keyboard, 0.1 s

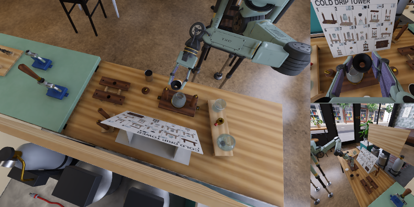R 84 641 375, -38 62 -69, -88 0 48, 51. Base. Camera 843, -3 92 39, 100 3 0

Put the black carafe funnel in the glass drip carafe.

> d6 f15 s4 q2 x8
